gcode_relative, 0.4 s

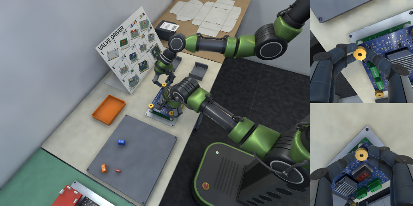R 565 -61 57, -1 -1 -100, -62 -79 2, 24, tips 0 -21 144, 12 21 146, -12 20 146. L 457 84 56, 0 0 -100, 90 -44 0, 14, tips 0 16 145, 12 -15 146, -12 -16 147. Base. Camera 283 507 766, 30 -50 -81, -88 -46 -5

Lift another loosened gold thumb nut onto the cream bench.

T1 G91 G1 X0.2 Y0.5 Z-5.4 A0.1 B-0.3 C-14.3 S25.8
T2 G91 G1 X0.0 Y0.0 Z0.0 A0.0 B0.0 C0.0 S0.0
